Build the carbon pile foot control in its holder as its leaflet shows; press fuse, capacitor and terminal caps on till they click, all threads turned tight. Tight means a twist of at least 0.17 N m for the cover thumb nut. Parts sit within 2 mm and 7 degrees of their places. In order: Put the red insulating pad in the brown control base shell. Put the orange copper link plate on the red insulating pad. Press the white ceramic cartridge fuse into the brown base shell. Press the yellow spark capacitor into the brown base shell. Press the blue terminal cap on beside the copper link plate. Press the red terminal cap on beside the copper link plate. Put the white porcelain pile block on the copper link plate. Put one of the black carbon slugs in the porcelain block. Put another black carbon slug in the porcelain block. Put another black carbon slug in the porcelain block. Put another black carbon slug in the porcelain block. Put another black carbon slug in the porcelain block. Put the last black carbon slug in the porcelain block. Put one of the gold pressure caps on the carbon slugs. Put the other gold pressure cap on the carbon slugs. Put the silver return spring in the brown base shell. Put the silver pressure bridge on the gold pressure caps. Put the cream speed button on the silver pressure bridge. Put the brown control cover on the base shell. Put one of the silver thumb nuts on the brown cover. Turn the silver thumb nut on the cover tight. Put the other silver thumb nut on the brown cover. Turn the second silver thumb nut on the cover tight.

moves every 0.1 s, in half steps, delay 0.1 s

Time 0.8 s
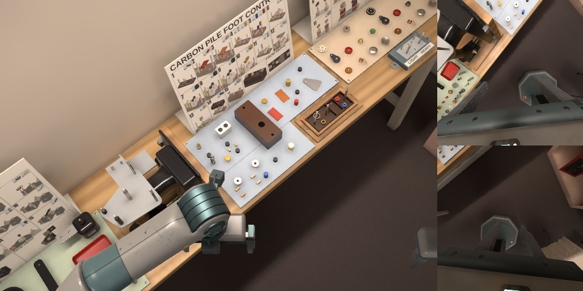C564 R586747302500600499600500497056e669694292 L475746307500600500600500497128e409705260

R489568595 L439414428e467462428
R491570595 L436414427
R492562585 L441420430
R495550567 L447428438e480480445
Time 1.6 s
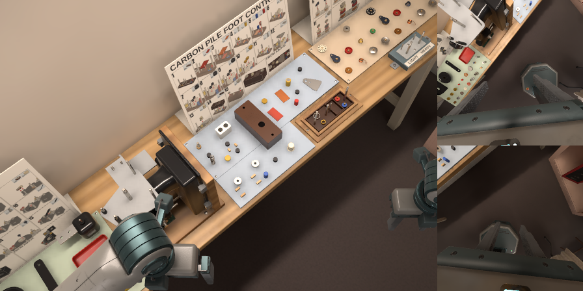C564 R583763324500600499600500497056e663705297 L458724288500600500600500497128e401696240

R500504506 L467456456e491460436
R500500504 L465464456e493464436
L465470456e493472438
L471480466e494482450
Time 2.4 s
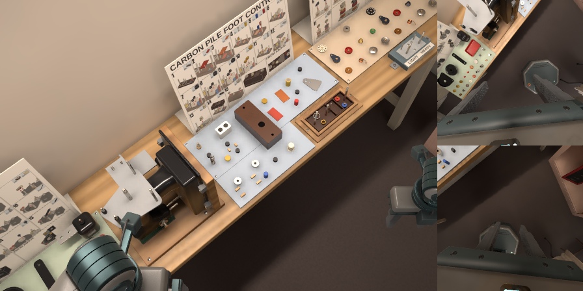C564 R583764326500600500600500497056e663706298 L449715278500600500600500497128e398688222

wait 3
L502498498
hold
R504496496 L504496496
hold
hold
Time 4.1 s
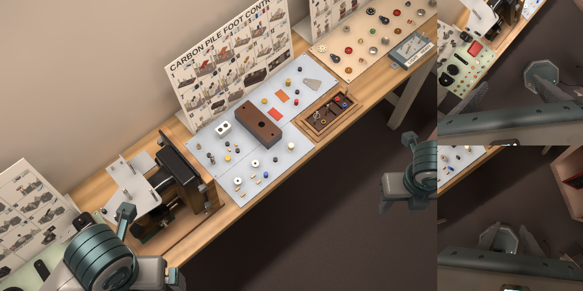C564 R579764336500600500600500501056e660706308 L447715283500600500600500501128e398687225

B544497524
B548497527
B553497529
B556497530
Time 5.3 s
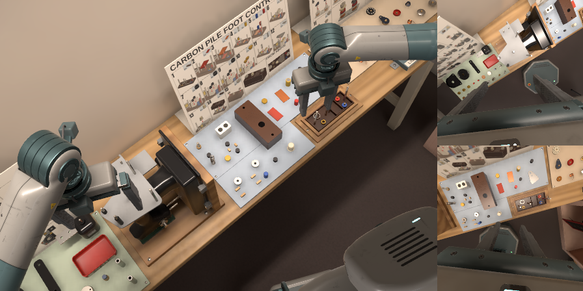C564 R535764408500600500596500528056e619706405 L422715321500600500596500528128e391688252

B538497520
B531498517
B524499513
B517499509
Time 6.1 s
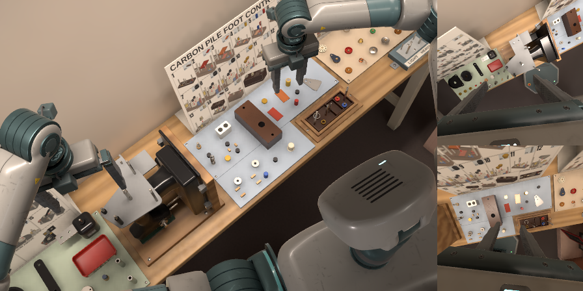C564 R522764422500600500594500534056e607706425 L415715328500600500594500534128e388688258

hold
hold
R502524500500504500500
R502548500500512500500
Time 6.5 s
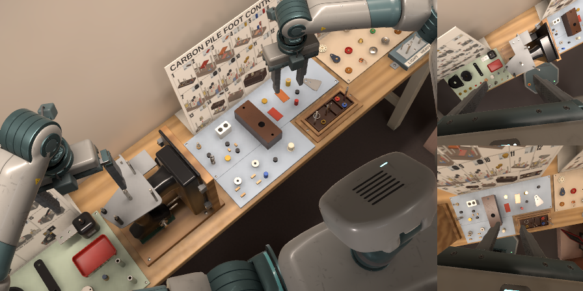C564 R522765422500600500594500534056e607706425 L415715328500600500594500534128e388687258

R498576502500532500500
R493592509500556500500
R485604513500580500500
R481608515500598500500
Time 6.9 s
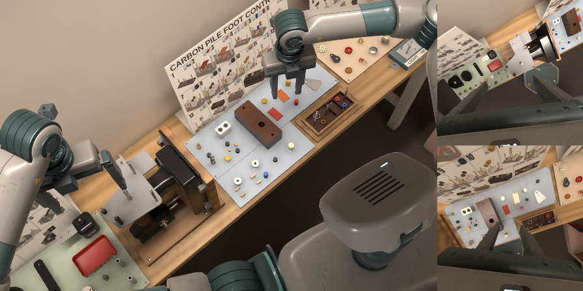C564 R521779423501600499600499508056e605714426 L415715328500600500594500534128e388687258

R477608518502606502500
R479608518502608502500
R481602515502602502500
R485594513500590500500
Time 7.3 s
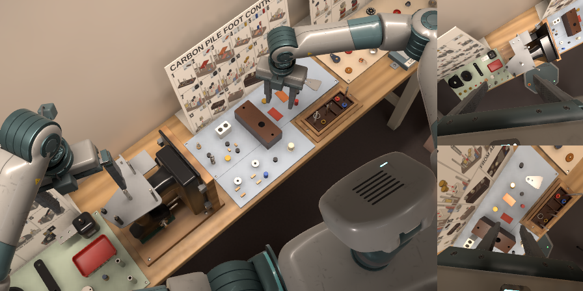C564 R518794426501600499591499458056e603722426 L415715328500600500594500534128e388688258

R489572511500566500500
R494546506502540502500
R498524502502520502500
hold
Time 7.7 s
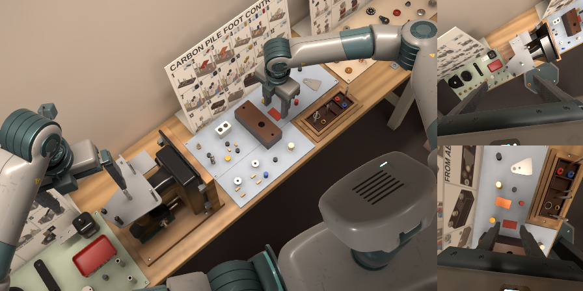C564 R515806428500600499570499429056e600730425 L415715328500600500594500534128e388688258

hold
hold
R502498498
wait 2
R502500498
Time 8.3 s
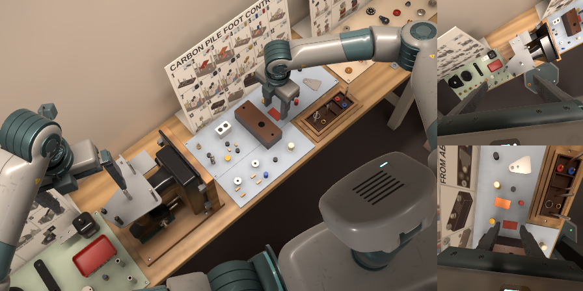C564 R515807428500600500568500427056e600731425 L415715328500600500594500534128e388688258

R502504500
R502514500
R502522498
R502526498500498500500
R502526498
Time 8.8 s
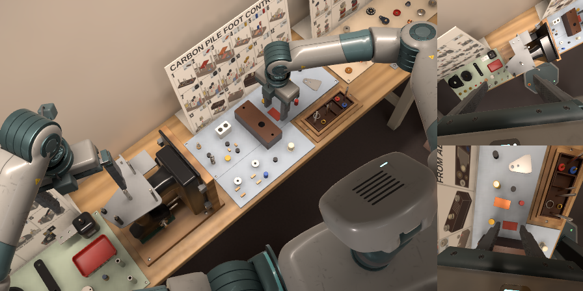C564 R515808428500600500568500427056e600732425 L415715328500600500594500534128e388687258

R502522500
R502516500
hold
hold
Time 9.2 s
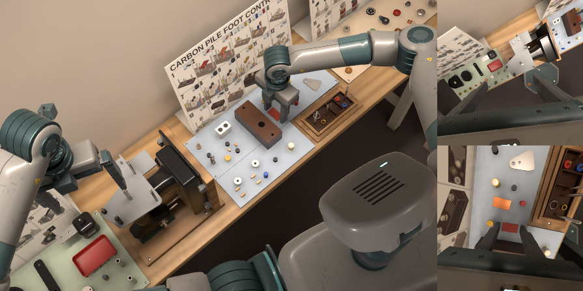C564 R515812428500600500569500428055e600735425 L415715328500600500594500534128e388687258

hold
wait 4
R502500498
R502498498498502500500
R500496496
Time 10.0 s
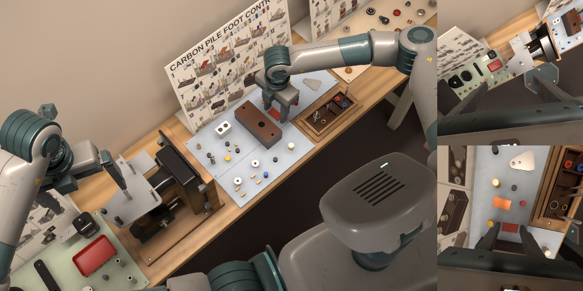C564 R515812428500600500569500428055e600735425 L415715328500600500594500534128e388687258

hold
hold
hold
hold
R504498500
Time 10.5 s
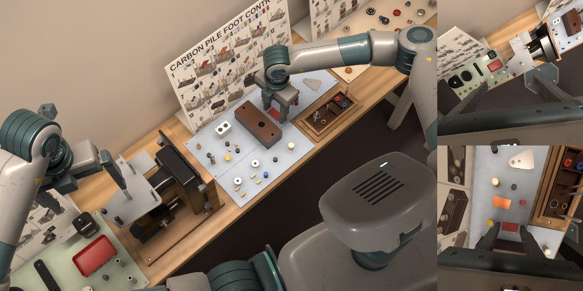C564 R515812428500600499568499427056e600735425 L415715328500600500594500534128e388687258

hold
hold
hold
R502498500500500500460
R502498500500500500460
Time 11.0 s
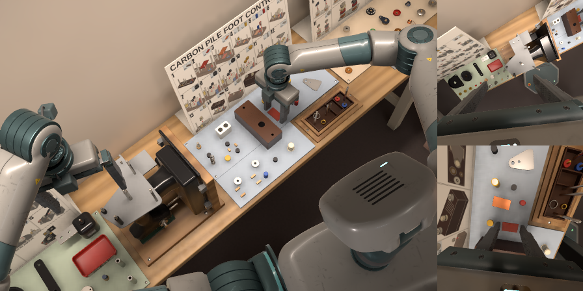C564 R515812428500600499568499427055e600735425 L415715328500600500594500534128e388687258

R502498498502500500460
R502498498502500500490
R502498498500500500490
R504494500500500500490
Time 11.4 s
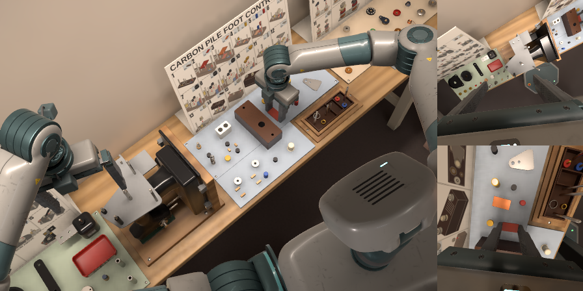C564 R515812428500600500568500427044e600734425 L415715328500600500594500534128e388687258

R510486501e504488502
R528466502e526474504
R546448503500502500500
R571432505
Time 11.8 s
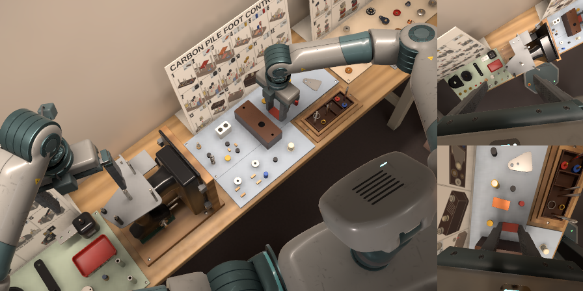C564 R517809428500600500568500427044e603731425 L415715328500600500594500534128e388688258

R591422505500504500500
R605422506
R613428508498504500500
R615446508
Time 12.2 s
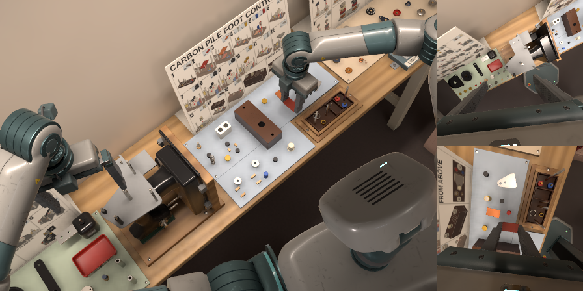C564 R529799429500600500567500426044e614726425 L415715328500600500594500534128e388688258

R615462508498504498500
R611480506500504498500
R603492506
R587508506500502500500
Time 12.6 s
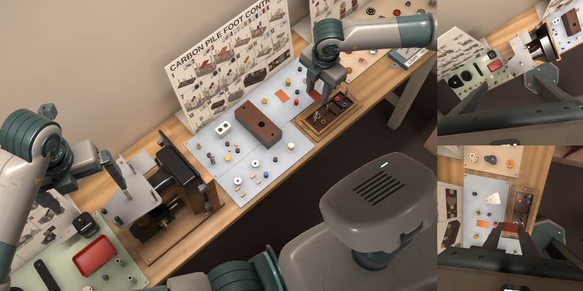C564 R549791430500600500566500424044e636722420 L415715328500600500594500534128e388688258

R566522503
R542540503500502500500e535516485
R524552500e512520493
R512558499
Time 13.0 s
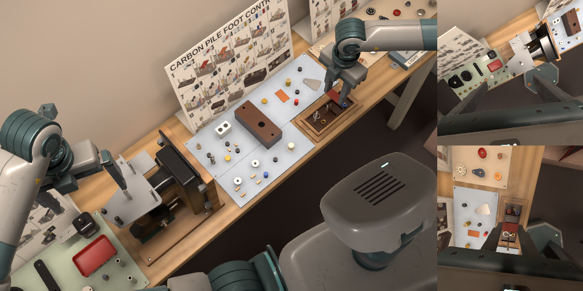C564 R559795431500600500565500424044e643724417 L415715328500600500594500534128e388687258

R506554500
R504540498
R502526498
hold
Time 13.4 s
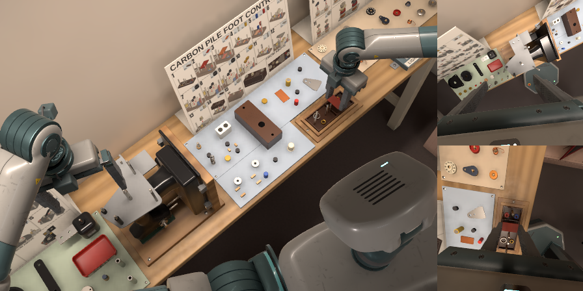C564 R560804431500600500565500424044e644728417 L415715328500600500594500534128e388688258

hold
hold
hold
hold
hold
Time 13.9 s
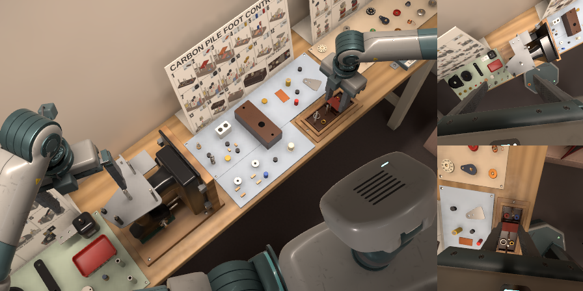C564 R560805431500600500565500424044e644728417 L415715328500600500594500534128e388688258

hold
R502502498
R502506498
R502512498
R502516498500502500500
R502516498
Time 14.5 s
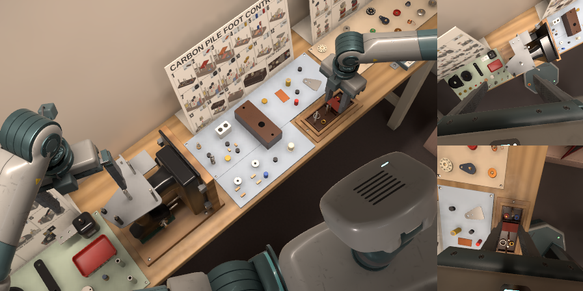C564 R560807431500600500564500424044e644729417 L415715328500600500594500534128e388688258

R500512500
R500506500500500500500
hold
hold
hold
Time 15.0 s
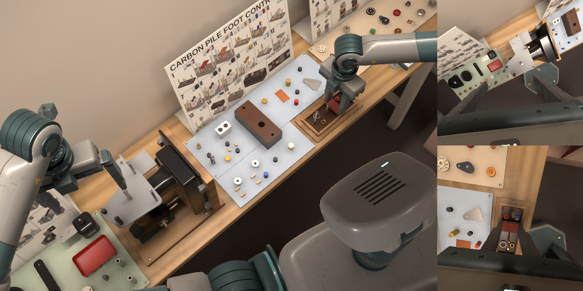C564 R560808431500600500564500423044e643730417 L415715328500600500594500534128e388688258

hold
R502500498500500500512
hold
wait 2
R502494498
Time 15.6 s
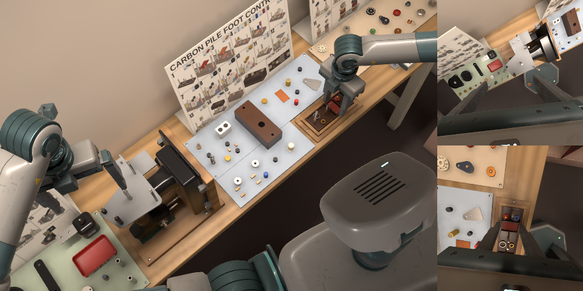C564 R560808431500600500564500423056e643730417 L415715328500600500594500534128e388688258

R502486498
R500466500
R494440502
R477420508
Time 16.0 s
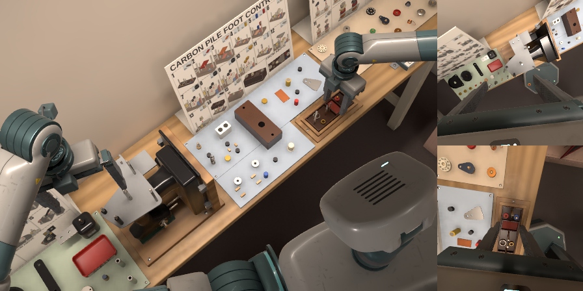C564 R560806431500600500564500423056e643729417 L415715328500600500594500534128e388688258

R451416516500502500500
R424430526500504500500 L502498498
R398454534500506500500e394476534
R381482539500506500500e376490533
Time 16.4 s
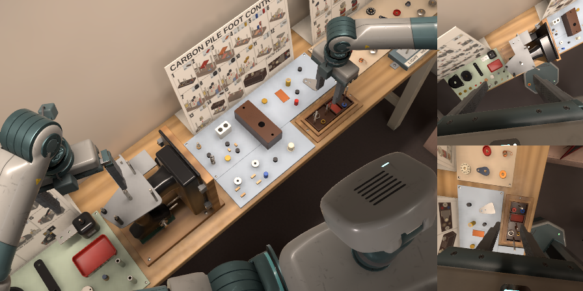C564 R549793435500600499563499422056e633723421 L415715328500600500594500534128e388687258

R371508542500506500500e368504528
R377530541e369518522
R388554536502504500500e379528513
R414568528502504502500
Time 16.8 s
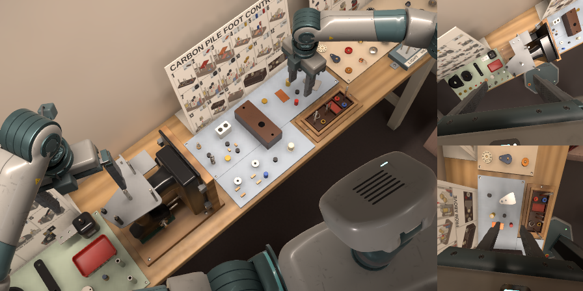C564 R531795441501600499561498420056e617723425 L415715328500600500594500534128e388687258

R443570518
R471562510502502502500
R488544505
R498526500
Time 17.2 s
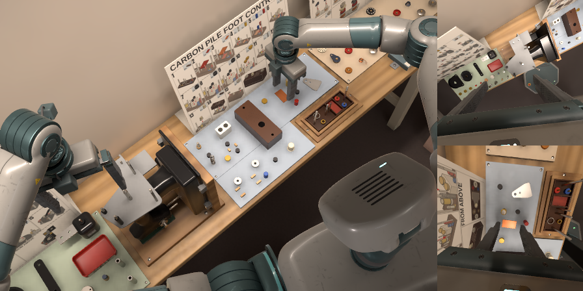C564 R522806444501600499559499419056e604729425 L415715328500600500594500534128e388688258

R500512500
hold
hold
hold
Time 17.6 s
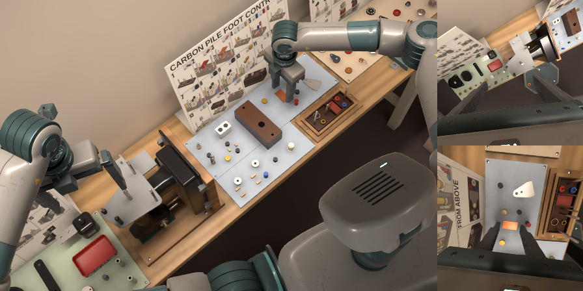C564 R521808444500600500559499419056e604730425 L415715328500600500594500534128e388688258

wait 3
R502500498
R504504500
R504512500
R504520500
R502520498
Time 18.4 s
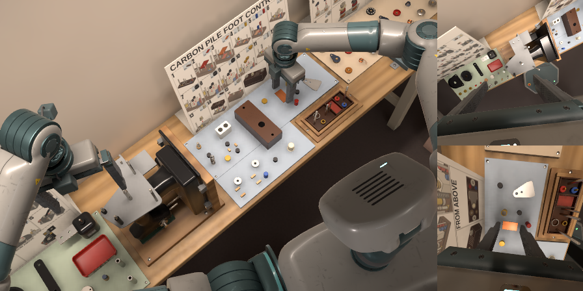C564 R522809444500600500559499419056e604731425 L415715328500600500594500534128e388688258

R502514498
hold
R502502500
hold
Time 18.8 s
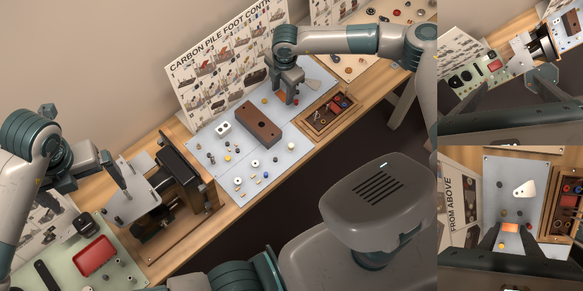C564 R522812444500600500559499419056e604733425 L415715328500600500594500534128e388688258

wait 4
R502498498500500500460
R502498498500500500460
R502498498500500500460
R502498500500500500490
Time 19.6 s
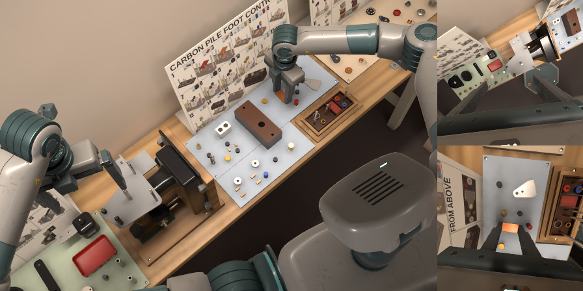C564 R522812444500600499559499419044e603733425 L415715328500600500594500534128e388688258

R502494500500500500490
R502486500500500502490
R502468498
R504446498
R516428495
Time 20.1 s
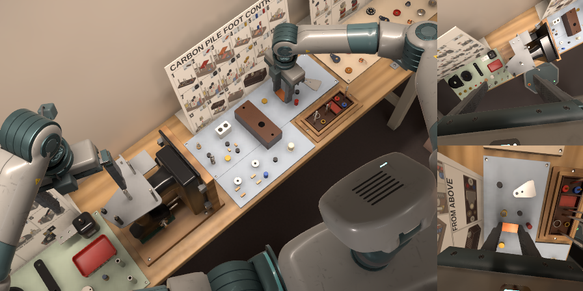C564 R521809444500600500559500419044e604731425 L415715328500600500594500534128e388688258

R537416487500498500500
R566418477500496498500
R596428469
R617446461498496500500
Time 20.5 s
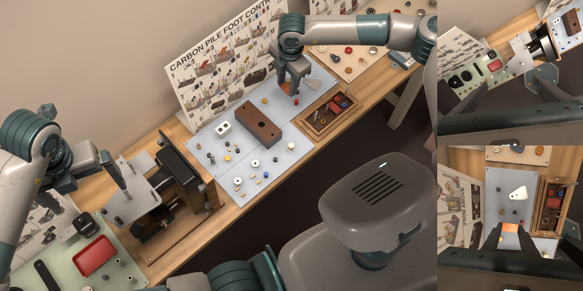C564 R526798443500600500560500420044e610725425 L415715328500600500594500534128e388688258

R631468456498494500500
R633486454
R627496456498494498500
R605510462
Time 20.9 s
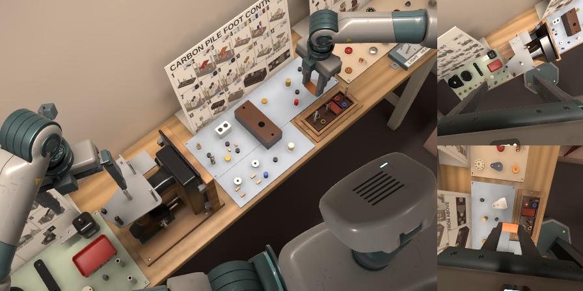C564 R548792436499600500562501422044e635722421 L415715328500600500594500534128e388688258

R578530472498496498500
R549550482
R525566490e519528491
R512564495
